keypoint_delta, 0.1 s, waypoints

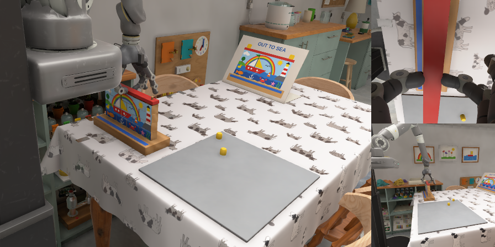R -168 433 1154, 0 100 -1, 69 1 72, 24, tips 0 -25 157, 30 94 176, 0 22 159, -30 95 177. Base. Camera 612, 3 43 90, 100 -8 0

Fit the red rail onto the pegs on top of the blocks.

R499503499512501511492500491t500510496i500500499m500485493r500500500 B500500500
